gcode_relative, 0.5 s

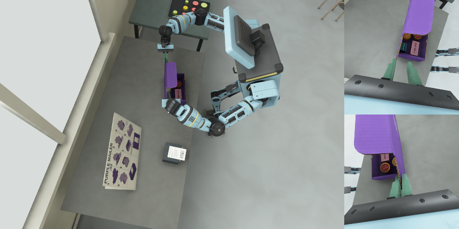R 613 -148 181, -1 59 -81, 100 1 -1, 5. L 614 193 222, -2 -58 -81, -100 2 1, 30. Base. Camera 765 807 1464, -12 -38 -92, -99 8 9

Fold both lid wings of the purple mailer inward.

T1 G91 G1 X0.0 Y0.0 Z0.0 A0.0 B0.0 C0.0 S7.6
T2 G91 G1 X14.2 Y-7.0 Z-4.5 A0.1 B-0.2 C-1.2 S29.6
